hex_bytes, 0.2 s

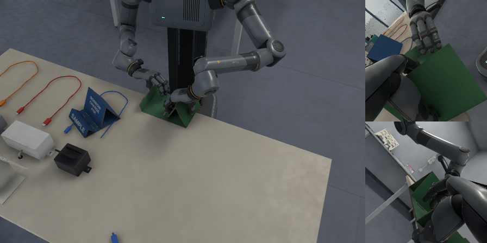R -86 977 974, 45 74 -50, 69 -65 -33, 57, tips 17 10 123, 27 83 125, 6 83 125, -16 83 121. L 3 956 859, 0 100 -1, 92 0 -39, 67, tips 15 -4 123, 27 -87 125, 6 -88 124, -16 -87 121. Camera 1771, 1 77 64, 100 -1 0

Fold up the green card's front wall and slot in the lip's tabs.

7EC8847B075A80883867980080080080080080080080080080080080080080080080080080074D800800800800800800800800800800800800
